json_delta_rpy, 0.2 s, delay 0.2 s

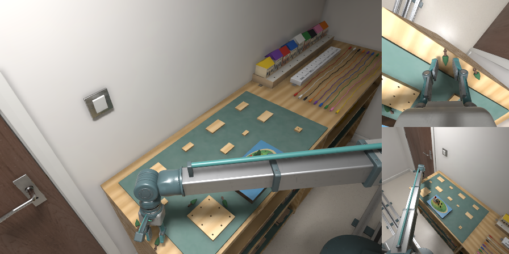R 630 717 877, -13 18 -98, 81 58 0, 32. Base. Camera 247 843 1696, 56 -48 -68, -69 -72 -7

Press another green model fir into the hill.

{}
